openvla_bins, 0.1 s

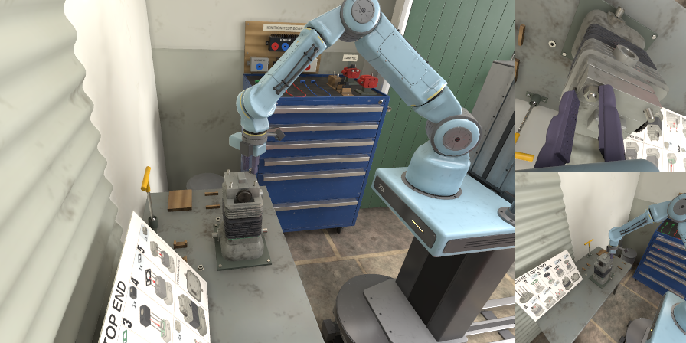R -12 -8 873, -5 86 51, 77 35 -52, 21. Camera 691, 5 -86 -51

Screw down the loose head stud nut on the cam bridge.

128 128 128 128 123 125 96
